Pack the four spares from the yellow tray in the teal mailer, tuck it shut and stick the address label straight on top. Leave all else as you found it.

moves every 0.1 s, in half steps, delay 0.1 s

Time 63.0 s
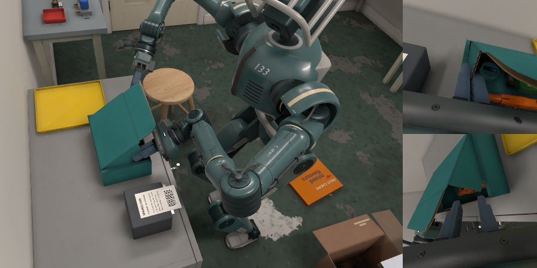C548 R464692453482565426482572568026e496644564 L470701395417545468465500594002e537657343

R500486506472488455500
R500484506472488455500
R497482506471488453500
R496482504472488452500
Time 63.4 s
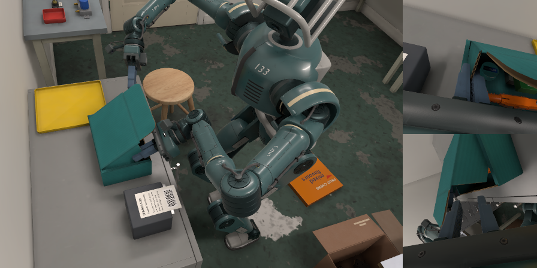C548 R463689455507551414504586552026e498651566 L470701395417545468465500594002e537657343

R493482504473488453500
R491480506472490455500 L499500499
R491478506472490455500
R490478504471490453500
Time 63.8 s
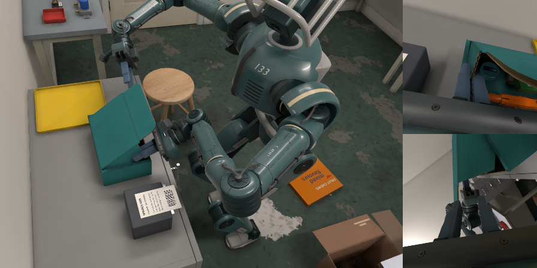C548 R461685456527528408530588535026e495657564 L470701395417545469465500594002e537657343

R492480497475490457500
R499484484479492465500
R503488477486494477500
R504496484493498487500
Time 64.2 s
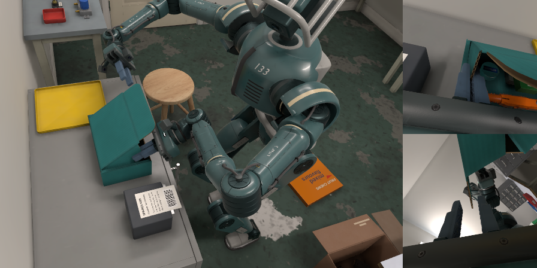C548 R460682454537503407553582524026e491663559 L470701395417546469465500594002e538657343

hold
hold
hold
R517498477500504500496
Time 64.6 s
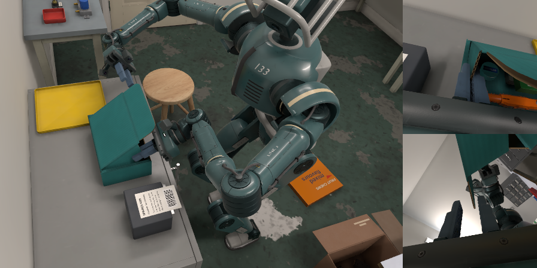C548 R461681453538500407555580523026e490664557 L470701395417546469465500594002e538657343

R533496456500506500500
R533498454500504500496
R517500466500502500496
R507502482500502500496
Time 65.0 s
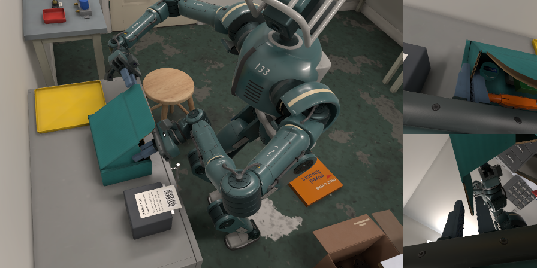C548 R466681446535500406556580521017e490665557 L470701395417546469465500594002e538657343

R501500493500500500496
hold
R500500500500500500496
hold
